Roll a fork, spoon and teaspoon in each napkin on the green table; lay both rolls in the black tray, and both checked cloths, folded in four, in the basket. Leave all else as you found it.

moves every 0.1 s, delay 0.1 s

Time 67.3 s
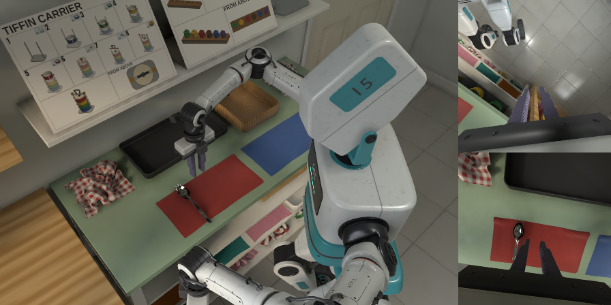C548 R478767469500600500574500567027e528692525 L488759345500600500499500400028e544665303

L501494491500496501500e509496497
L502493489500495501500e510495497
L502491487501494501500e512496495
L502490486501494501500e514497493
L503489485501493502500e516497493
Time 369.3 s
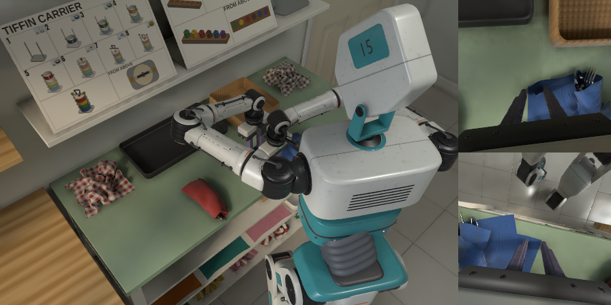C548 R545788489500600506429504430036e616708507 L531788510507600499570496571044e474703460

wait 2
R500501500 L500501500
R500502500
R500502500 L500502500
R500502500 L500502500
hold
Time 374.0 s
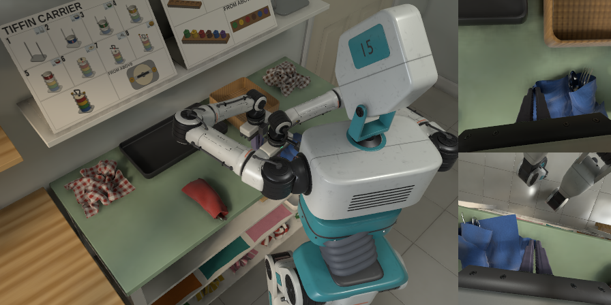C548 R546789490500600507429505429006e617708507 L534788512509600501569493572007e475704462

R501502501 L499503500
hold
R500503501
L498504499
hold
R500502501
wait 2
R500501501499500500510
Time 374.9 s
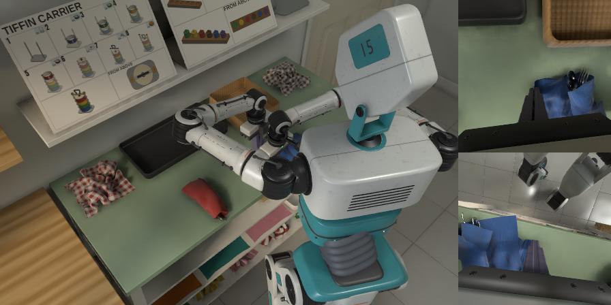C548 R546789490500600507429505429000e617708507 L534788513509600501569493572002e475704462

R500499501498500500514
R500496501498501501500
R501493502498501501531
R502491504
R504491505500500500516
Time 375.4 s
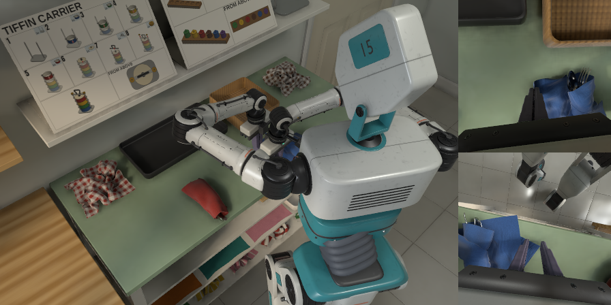C548 R547787490499600504429502430031e618708508 L534788513509600501569493572002e475704462

R506493506500500500500
R507496507500500500507
R505501507
R504505505
R502509502
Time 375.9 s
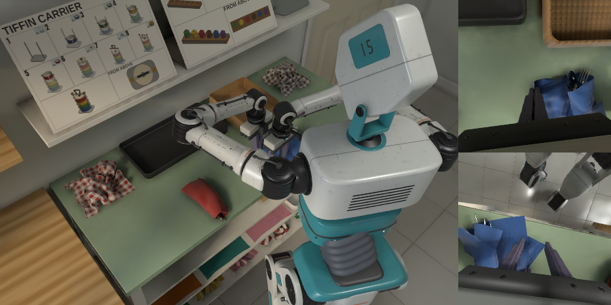C548 R550785494499600504429502430054e622706510 L534788513509600501569493572002e475704462

R500510501
R500509500
R500507500
hold
hold
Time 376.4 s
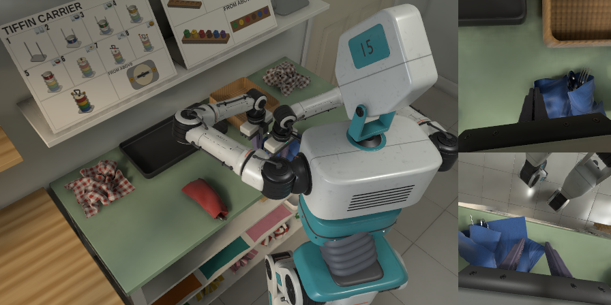C548 R550789494499600504429502430054e622708510 L534788513509600501569493572002e475704462

hold
hold
R500501500
hold
R500502501
hold
hold
hold
R500503500
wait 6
R500503501500500500494
R501503502
R502503502500500499490
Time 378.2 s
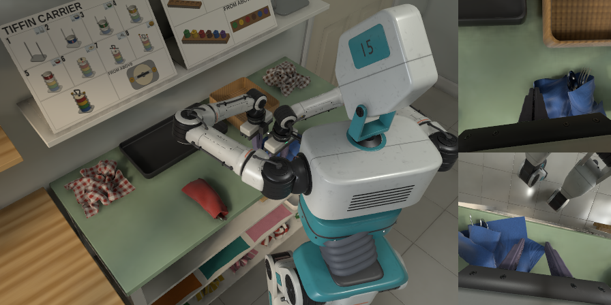C548 R550789494499600504429502430053e623708510 L534788513509600501569493572002e475704462

R502503502
R502503502500500500496
hold
R502503502500500499496
R503503503
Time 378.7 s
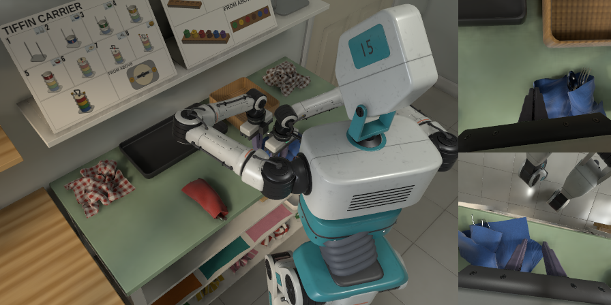C548 R551789495499600504429502430036e623708511 L534788513509600501569493572002e475704462

R503503503500500500495
R503503503
R503503502500500500497
R503503503
R503503503500500499495
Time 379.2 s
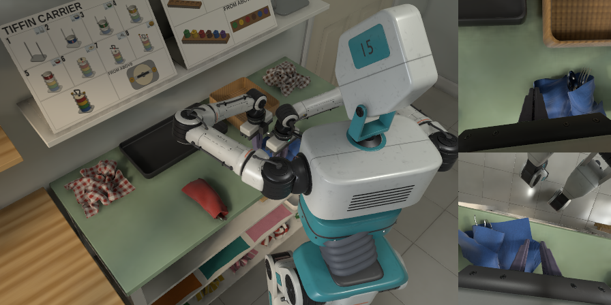C548 R552789496499600504429502430028e625708511 L534788513509600501569493572002e475704462

hold
R502503502500500500496
R503503503
R503503502500500500496
R503504503
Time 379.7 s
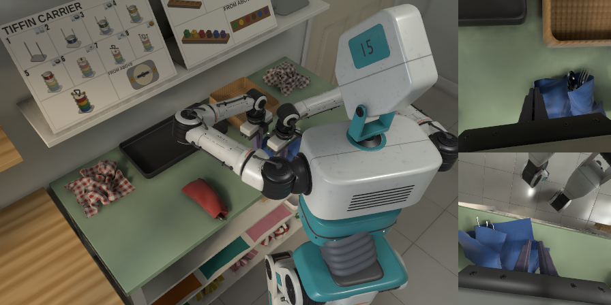C548 R553789497499600504429502430015e625708511 L534788513509600501569493572002e475704462

R502504502499500500496
R503503503
hold
hold
hold
R502503501500500499496
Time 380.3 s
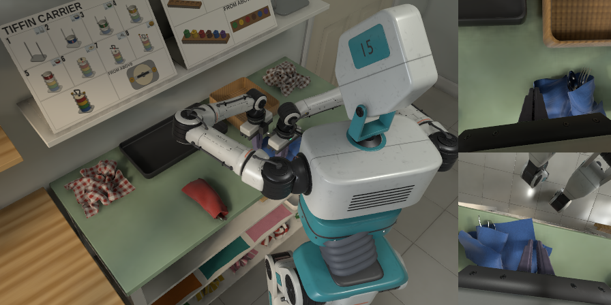C548 R554789497499600503429501430011e627708512 L534788513509600501569493572002e475704462

hold
R501503501500500500504
hold
R501503500500500499495
hold
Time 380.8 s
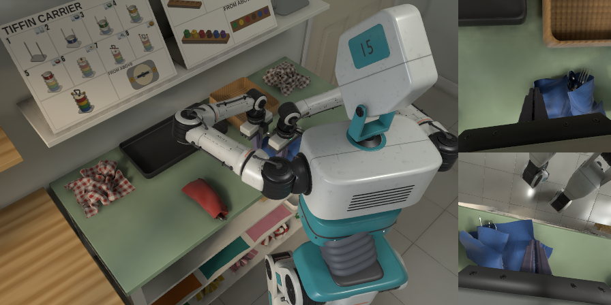C548 R554789497499600503429501430004e627708512 L534788513509600501569493572002e475704462

hold
R501502501
hold
R500503501
hold
hold
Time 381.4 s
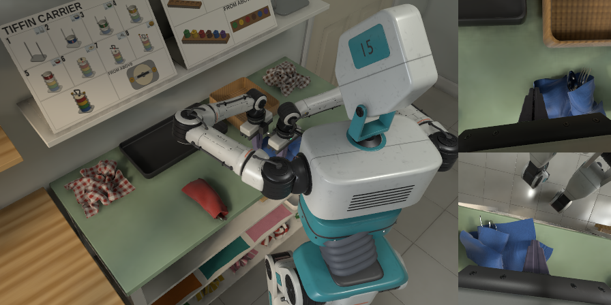C548 R554789497500600503429502430000e627708512 L534788513509600501569493572002e475704462

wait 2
R500501500500502500500 L498503500
R500500500500504500510 L497502500498500500500
R500499500500506499506 L497501501496500500500
R500496500500508499510 L497500501495500500500
R499494500500508499500 L497498502495501499500
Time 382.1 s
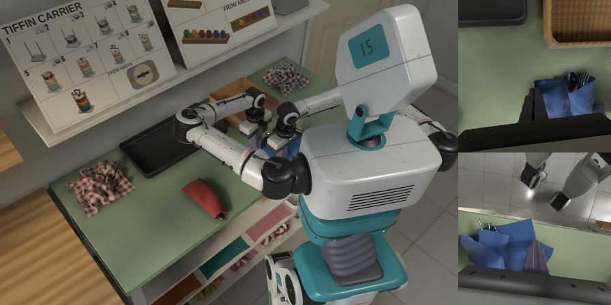C548 R554788497501600503424503435004e626708512 L533788513509600498570495572002e475704462

R498493498499507499514 L498496502495501499500
R496493497499504499500 L500493501495500498500
R495493497500502499515 L501491501495500497500
R494492496 L501490501495500497500
R494491496500500500512 L502490500494500497500
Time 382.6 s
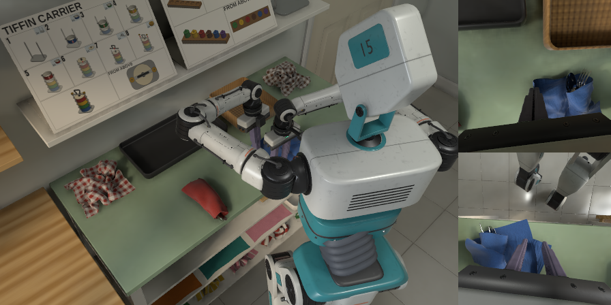C548 R552784496503600503419504442039e624706511 L533784514513598488570500571002e477704465

R495492497 L502490500494500497500
R496494497500500500505 L502491501495500497500
R497496497 L501493501496500498500
R498497498 L501496500
L501498500499500500500
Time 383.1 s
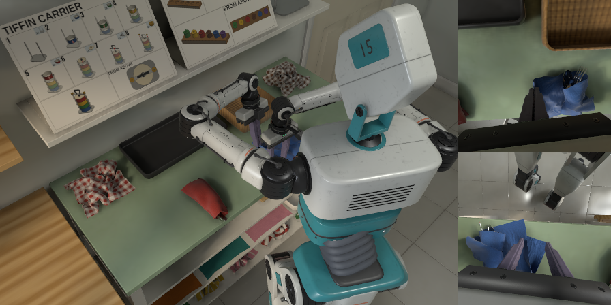C548 R550781494503600503419504442056e621704509 L533779514517596479570503571002e479704467

hold
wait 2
R500500500
R498500500500500500496
R495501501
R491503501500501501489
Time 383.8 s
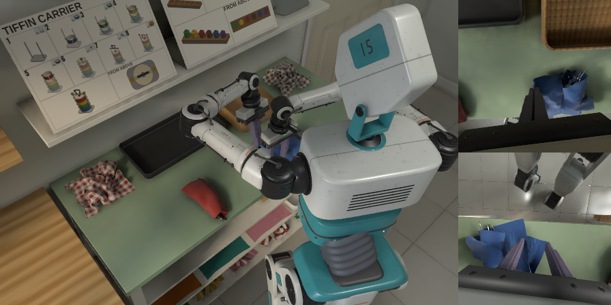C548 R549780494503600503419504442056e621704509 L534779514517596479570503571002e479704467

R488504502499501501500
R488505502499501501492
R489506502
R492507502
R496508502
